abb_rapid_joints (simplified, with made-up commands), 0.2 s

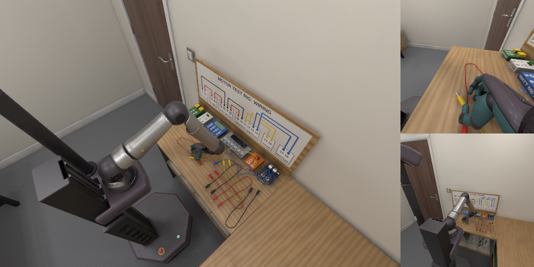R joints 6 69 -13 84 -128 -72 62, 447 8 842, -48 11 -87, 23 97 0, 13, tips 17 27 106, 17 67 107, 6 44 74, -10 40 66, -21 40 59. Torso joints 778. Base. Camera 174 -523 1862, 33 50 -80, 78 -62 -7
MoveAbsJ [5.9,69.0,-13.3,84.0,-127.5,-71.8,61.7], v10, fine, tool0;
g_MoveTo 13.2;
Set_thumb [17.2,27.1,106.0];
Set_index [17.4,66.7,107.1];
Set_middle [6.2,43.8,73.8];
Set_ring [-10.2,40.0,65.5];
Set_little [-21.1,39.6,59.0];
Set_torso [777.7];
Set_base [0.0,0.0,0.0];

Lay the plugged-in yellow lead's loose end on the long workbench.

MoveAbsJ [8.0,70.5,-11.7,86.8,-124.4,-67.3,60.3], v150, fine, tool0;
g_MoveTo 10.2;
Set_thumb [17.2,30.1,105.0];
Set_index [17.4,62.7,106.1];
Set_middle [6.2,43.8,72.8];
Set_ring [-10.2,40.0,64.5];
Set_little [-21.2,38.6,59.0];
Set_torso [776.7];
